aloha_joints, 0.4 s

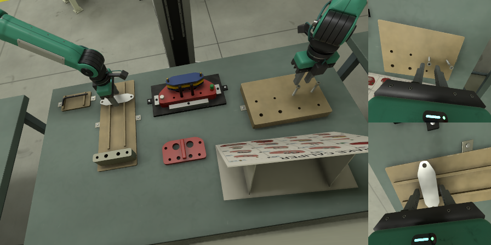R joints 68 71 -119 123 -129 55 -17, 341 -358 830, 0 0 -100, 99 -12 0, 54. L joints 87 52 -115 99 -97 64 -137, 563 316 924, 0 0 -100, 12 99 0, 27. Torso joints 763. Base. Camera 918 -126 1541, -46 2 -89, 25 96 -11
[1.515, 0.908, -2.000, 1.735, -1.694, 1.112, -2.398, 0.24, 1.191, 1.239, -2.074, 2.145, -2.251, 0.968, -0.289, 0.49, 0.763, 0.000, 0.000, 0.000]

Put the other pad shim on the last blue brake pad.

[1.516, 0.909, -1.999, 1.737, -1.694, 1.114, -2.398, 0.24, 1.216, 1.228, -2.114, 2.137, -2.258, 0.950, -0.275, 0.49, 0.762, 0.000, 0.000, 0.000]
